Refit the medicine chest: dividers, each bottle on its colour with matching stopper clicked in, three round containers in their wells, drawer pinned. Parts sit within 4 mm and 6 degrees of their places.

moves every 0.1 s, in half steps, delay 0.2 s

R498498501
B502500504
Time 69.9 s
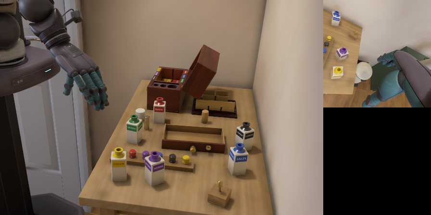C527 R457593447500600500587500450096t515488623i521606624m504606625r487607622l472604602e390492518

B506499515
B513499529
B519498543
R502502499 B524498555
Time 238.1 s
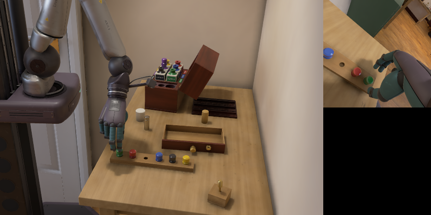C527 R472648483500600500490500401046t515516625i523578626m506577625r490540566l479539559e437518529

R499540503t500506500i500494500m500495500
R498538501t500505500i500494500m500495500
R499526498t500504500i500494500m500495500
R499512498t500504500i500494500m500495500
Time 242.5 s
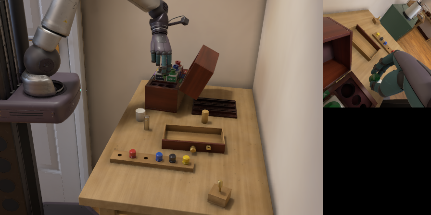C527 R509618571501600498515498401014t515531624i524560626m506561625r490543556l478542551e442524551

R534490595500492500500
R523514566
R513524535
R503518512501498497500
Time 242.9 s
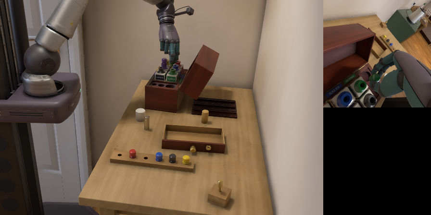C527 R516616589501600498520498402014t515531624i524560626m506561625r490543556l478542551e448530560

hold
hold
hold
R499500498
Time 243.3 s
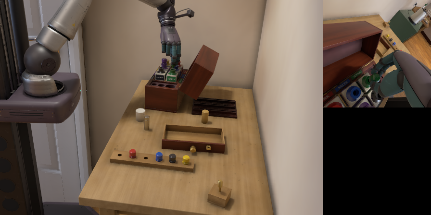C527 R516618590502600498520498402014t515531624i524560626m506561625r490543556l478542551e449532562

hold
R498504497
R496506493
R496510493
R497510495502500499500
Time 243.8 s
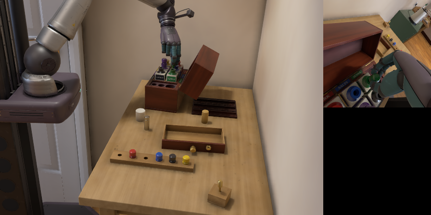C527 R516619590502600498521498402014t515531624i524560626m506561625r490543556l478542551e449532562

R498510497
R498510497
R499512498
R499512498
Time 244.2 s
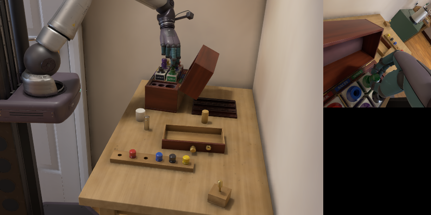C527 R516621590502600498520498402014t515531624i524560626m506561625r490543556l478542551e449532562

hold
hold
R499498498
hold
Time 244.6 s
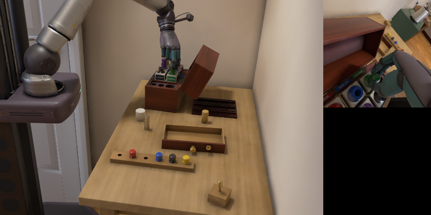C527 R516622590502600499520498402014t514531624i524560626m506561625r490543556l478542551e450532562

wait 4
Rt501510497i499493498m500496498
Rt500503499i500498499m500499499
Rt500499500i500501500m500501500
Rt500497500i500504500m500503500
Rt500495500i500507500m500505500
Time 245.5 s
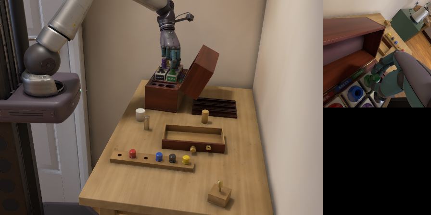C527 R517622590502600499520498402015t514530624i524560626m506562625r490543556l478542551e450532562

Rt501495500i500508499m500506500r500499502l500500503
Rt501498500i500505499m501503500r500498506l500499504
R496498498i500501500r500499504l501498506
Rt500501500r500497504
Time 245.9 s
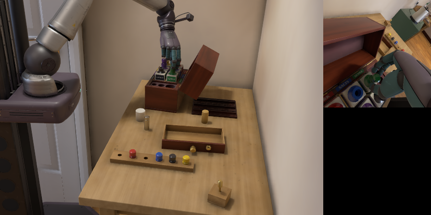C527 R517622590502600499521498402028t515525624i524568625m506568625r490542558l478541553e450532562

Rr500498504l500500502
Rm500500501l500500502
hold
Rr500501502
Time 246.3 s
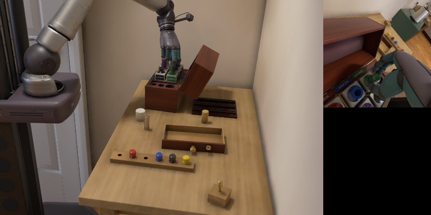C527 R516622590502600499521498402026t515526624i524567626m507567625r490539563l478540557e450532562

hold
Rl500499501
hold
hold
R498498497
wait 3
R498476497t500493500i500507500m500507500
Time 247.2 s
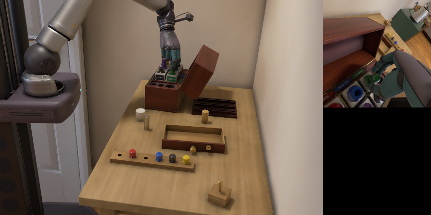C527 R516622590502600499521498402026t515526624i524567626m507568626r490540566l478539560e450532562

R495454489t500490500i500510500m500510500
R486446459
R476454425
R468474394
R465494378501498502500
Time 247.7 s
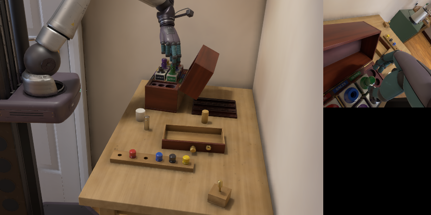C527 R515616586502600499521498402045t515517624i524577626m507577626r490540566l478539560e445527557

R462510373
R462518370
R465522371501498502500
R468526371
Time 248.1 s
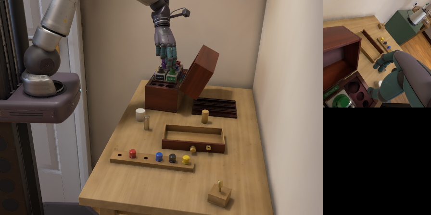C527 R509615563502600499521499402046t515516624i524577626m507577626r490540566l478539560e436520546

R472528371
R474530370
R478532369
R484534370500498500500
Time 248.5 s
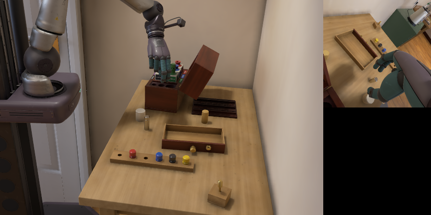C527 R504620543501600500522500403046t515516624i524577626m507578626r490540566l478539560e429516539

R490536372
R494538371
R497540372
R500542372
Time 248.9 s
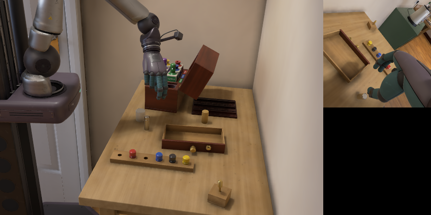C527 R502626521501600500523500403046t515516624i524577626m507578626r490540566l478539560e428515535

R502546373500500500500e543512475
R503550375
R505556378500498500500
R505560385
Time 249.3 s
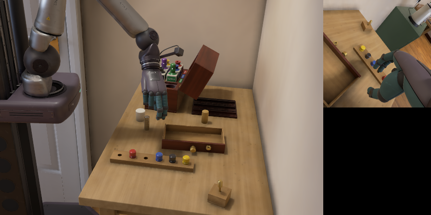C527 R502635496500600500523500403046t515516624i524577626m507578626r490540566l478539560e435517531

R503562411
R501556438
R500538469
hold
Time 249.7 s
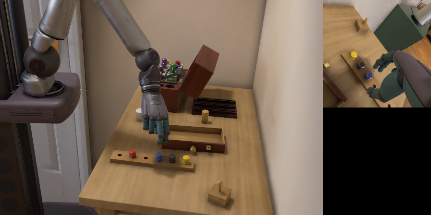C527 R503645481500600501524501403046t515516624i524577626m507578626r490540566l478539560e447523527

R498504497
hold
hold
hold
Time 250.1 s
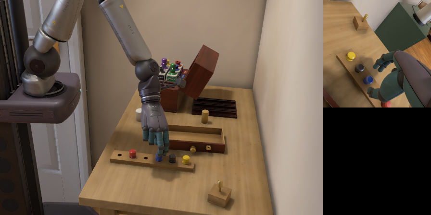C527 R503648478501600500524500403046t515516624i524577626m507578626r490540566l478539560e449524527

hold
hold
R500498500
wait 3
R498516501t500506500i500495500m500494500
R499530503
R499540503t500506500i500494500m500494500
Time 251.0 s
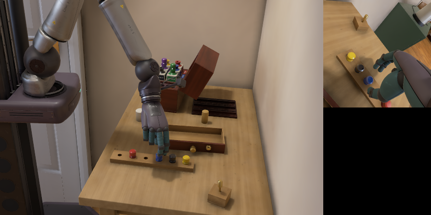C527 R504648478501600500524500403046t515516624i524577626m507577626r490540566l478539560e450524528

R499538503t500504500i500494500m500494500
R497526499t500504500i500494500m500494500
Ri500494500m500494500
Rt500504500i500494500m500494500
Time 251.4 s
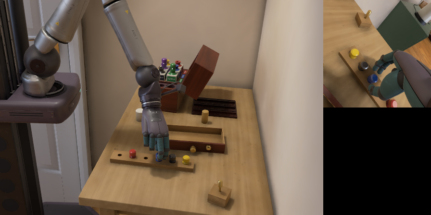C527 R504655478500600500524500403029t515524624i524568626m507568626r490540566l478539560e456528530

Rt500504500i500494500m500494500
Rt500504500i500494500m500494500
Rt500504500i500494500m500494499
Rt500505500i500494500m500500499
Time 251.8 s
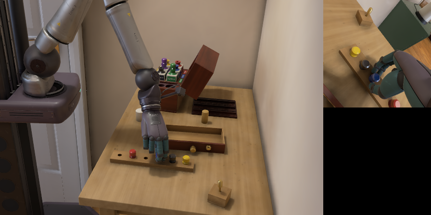C527 R504656478501600500524500403019t515528624i524562626m507562626r490540566l478539560e456528530

Rt500504499i499498499m500497498
R498500501501500502500t501509498i499496498m499495498r500500498l501500498
R498498501t501510497m499493498r500500497
R499488498i499495498m500494498l501501497
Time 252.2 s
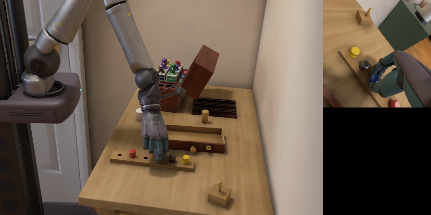C527 R504655478500600500524500403016t515529625i524560626m507560625r490540566l478539560e456528530

R499478498t501511497i499494498m500494498r500500497
R497470499r500500497l501500497
R497470499l500500498
R497478499r500500497l500500498
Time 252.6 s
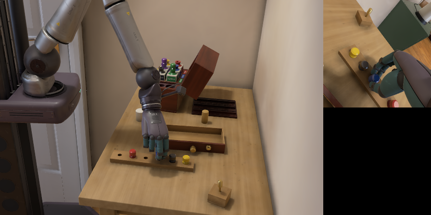C527 R504653478500600501524501403015t515530624i524559625m506559626r490540562l479540556e453527529

Rl500500498
hold
Rr500501498l500501498
hold
